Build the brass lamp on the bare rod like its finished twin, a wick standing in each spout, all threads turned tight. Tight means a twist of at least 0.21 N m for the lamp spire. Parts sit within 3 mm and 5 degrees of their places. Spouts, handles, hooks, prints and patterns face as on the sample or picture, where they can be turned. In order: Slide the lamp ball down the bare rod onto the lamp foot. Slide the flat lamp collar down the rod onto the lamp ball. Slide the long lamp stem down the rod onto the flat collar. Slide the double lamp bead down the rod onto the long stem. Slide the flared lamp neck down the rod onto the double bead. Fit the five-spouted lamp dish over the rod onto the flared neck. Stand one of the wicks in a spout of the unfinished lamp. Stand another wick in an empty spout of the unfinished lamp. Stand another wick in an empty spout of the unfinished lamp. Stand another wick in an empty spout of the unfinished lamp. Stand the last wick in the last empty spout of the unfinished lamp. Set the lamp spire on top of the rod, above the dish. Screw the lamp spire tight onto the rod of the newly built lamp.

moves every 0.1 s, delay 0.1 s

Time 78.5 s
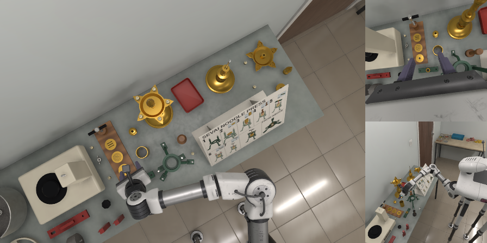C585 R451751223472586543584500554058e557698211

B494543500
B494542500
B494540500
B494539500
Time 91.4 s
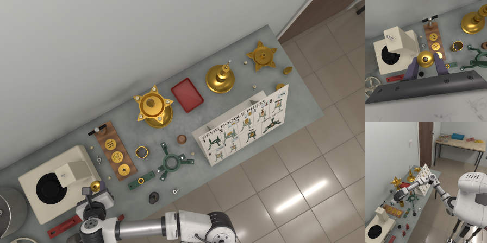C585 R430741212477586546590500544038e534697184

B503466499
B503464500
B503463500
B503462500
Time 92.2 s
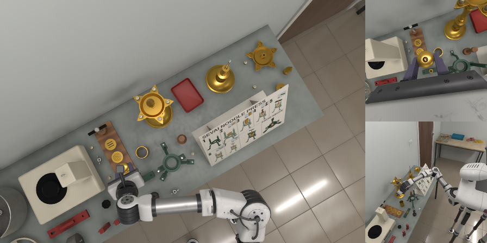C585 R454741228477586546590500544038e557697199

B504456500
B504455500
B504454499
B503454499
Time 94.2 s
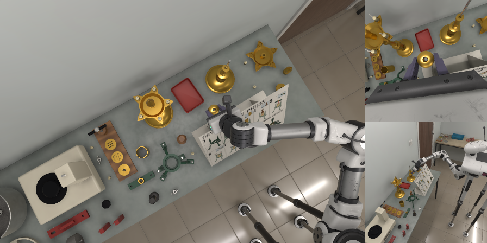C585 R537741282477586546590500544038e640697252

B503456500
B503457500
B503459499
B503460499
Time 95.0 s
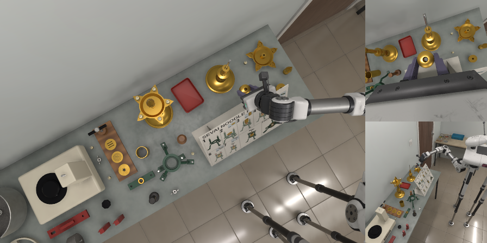C585 R569741302478586546590500544038e673697273

B503467500
B502469500
B502470500
B502472500
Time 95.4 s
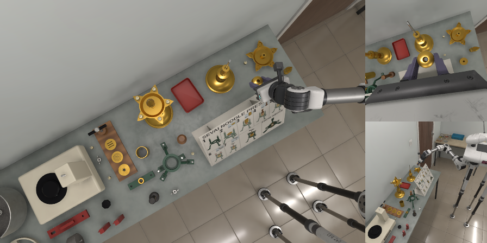C585 R580741309478586546590500544038e684697280

B502474500
B502476500
B502478500
B502480500
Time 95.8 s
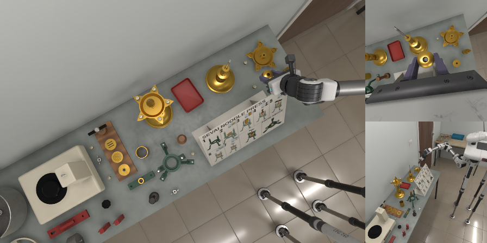C585 R589741315478586546590500544038e693697286

B501482500
B501484500
B501486499
B501488499
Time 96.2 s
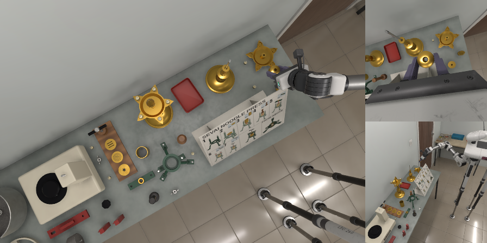C585 R595741319478586546590500544038e699697289

B501491500
B500493501
B500495500
hold
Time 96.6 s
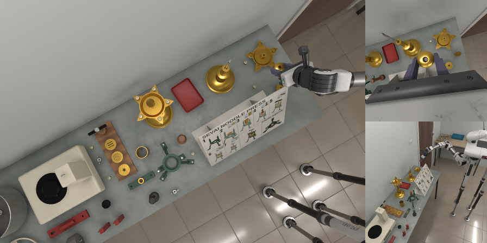C585 R598741321478586546590500544038e702697291

hold
hold
hold
hold
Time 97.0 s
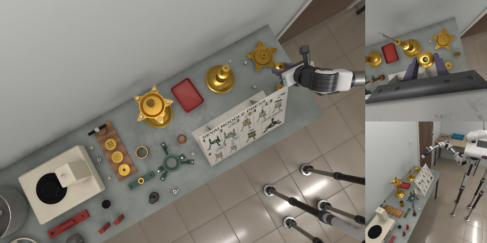C585 R599741321478586546590500544038e702697291

hold
hold
R493500500500498500500
R484500501500496500500
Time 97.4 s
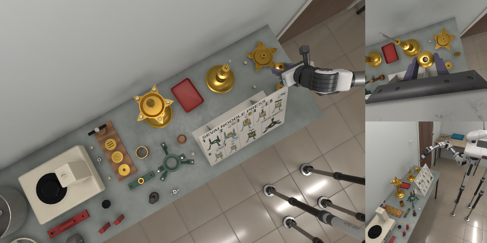C585 R599741321478586546590500544038e701697291

R472500501500492500500
R462500502501489500500
R453499502501487501500
R449499503500486501500
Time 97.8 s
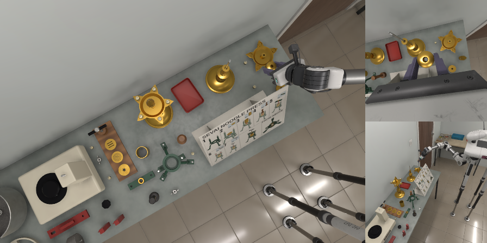C585 R586741322472586543584499555038e690699292

R452499503500487500500
R459500502501489500500
R469499502501491501500
R479499501501494501500
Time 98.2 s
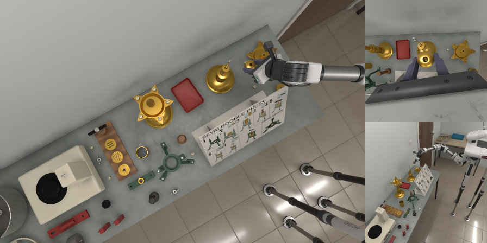C585 R567741323465586537573499569038e675703291

R488500501500496501500
R493500500
R497499501500499500500
hold
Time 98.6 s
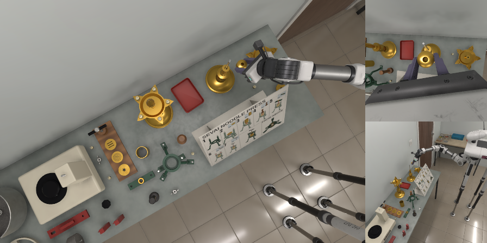C585 R562741324463586535569500572038e672704291

R500499500
hold
hold
R495501504
R490502509
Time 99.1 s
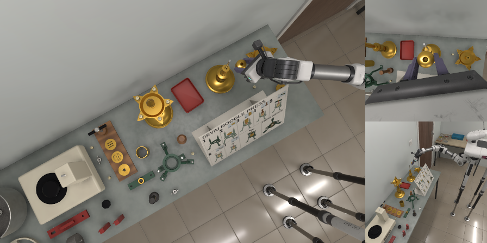C585 R561741325463586536569500573038e671704290

R483504515
R480505518
R484507514
R491509508
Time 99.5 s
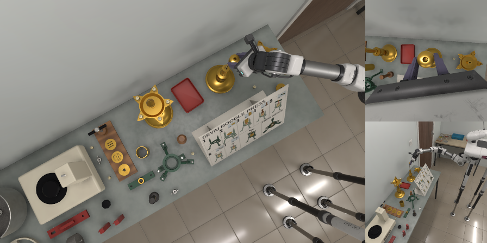C585 R554743331463586535569500573038e662706288

R497509504
R499508502
R500509500
R500511500
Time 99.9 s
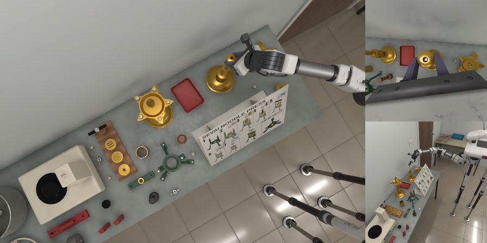C585 R553747332463586536569500573038e662708288

R500519500
R500526500
R500533500
R500534500
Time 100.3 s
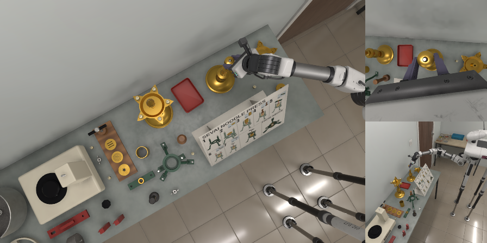C585 R553757332463586535569500573038e662713289

R501531500
R501527499
R500519500
R500513500
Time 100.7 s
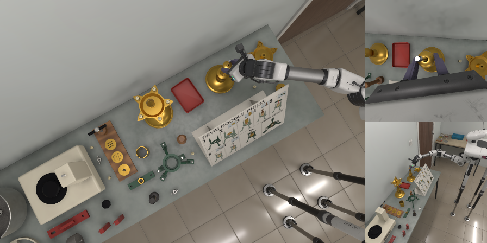C585 R553768332463586535569500573038e663718290

R500507500
R500505500
hold
hold
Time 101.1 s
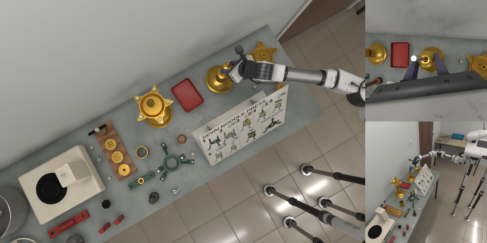C585 R553770332462585536569500573038e663719290

R500501500500500500500
hold
hold
hold
R500500500
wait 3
R500500500500500500516
hold
hold
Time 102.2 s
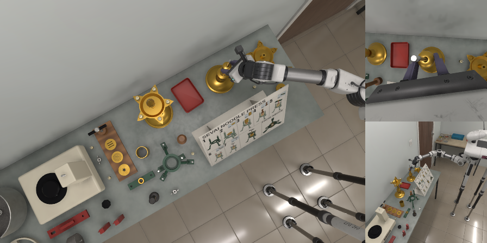C585 R553770332462585536569499573038e663719290

hold
hold
hold
hold
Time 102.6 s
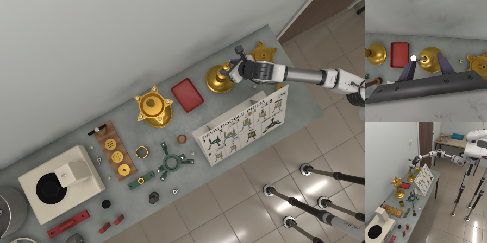C585 R553770332462585536569499573054e663719290

hold
R505499495
R511496490499500500514
R517488485
R520480481500499500500
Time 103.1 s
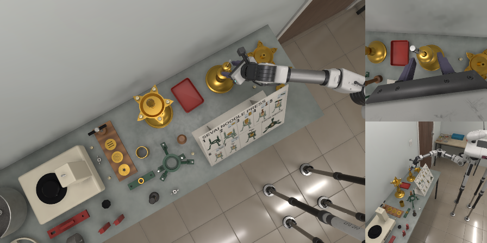C585 R557768328462586536569500573054e668717292

R523469477501497500500
R525463478501495501500
R533467488501494501500
R541479501500494501500
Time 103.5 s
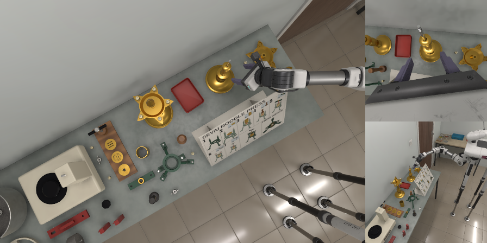C585 R568755320460585535564499577068e682709294

R544497518
R542513529
R541522535500500500500
R540522536
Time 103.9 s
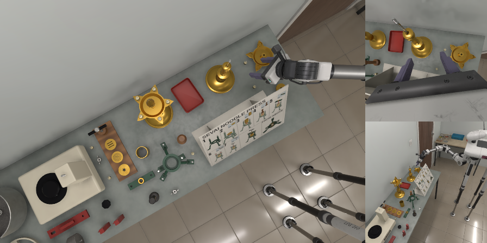C585 R586758329458585533562500579068e699712295

R541522536
R542522533
R545523524
R547524513
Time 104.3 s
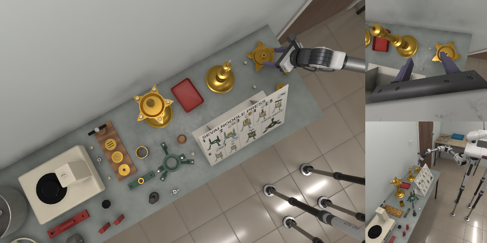C585 R604767342458585532562501579068e714719294

R547523497
R546522482500501499500
R543520470
R540518465
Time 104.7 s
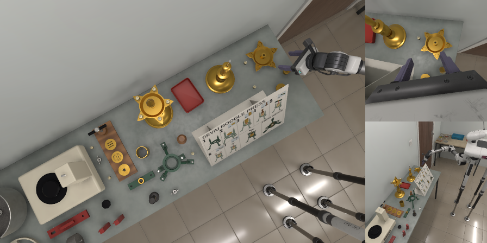C585 R623777335459585533562500578068e733723288

R538518463500501500500
R537520463
R528528465499502499500
R516536469499503498500
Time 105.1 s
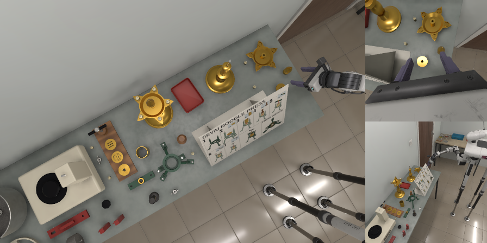C585 R638786320459585533564500577068e748727279

R497540481498504498500
R483538493498505498500
R480529500
R484519501499502499500
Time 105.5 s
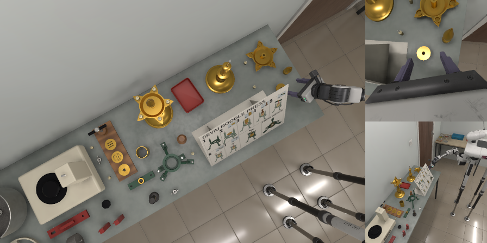C585 R633801315463587534568500573068e743736282

R490510502
R494505501500501500500
R498502501500501500500
hold
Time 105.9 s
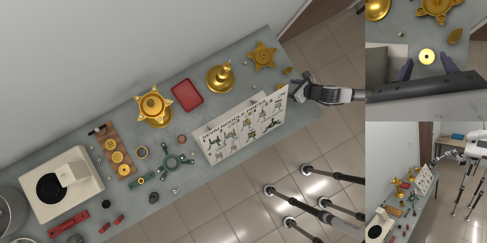C585 R631803316464587534569500572068e739738283

hold
R500500500
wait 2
R499507500
R497514501
R496520502
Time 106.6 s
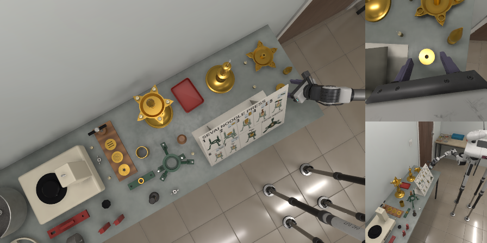C585 R631804316464587534569500572068e739739283

R496522502
R496520503e494510501
R497516502e495507501
R498511502e496504501
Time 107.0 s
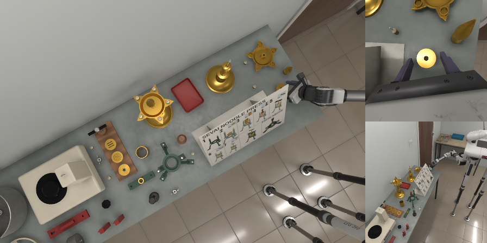C585 R629813317464587534569500572068e736744284

R499507501
R499503501
hold
hold
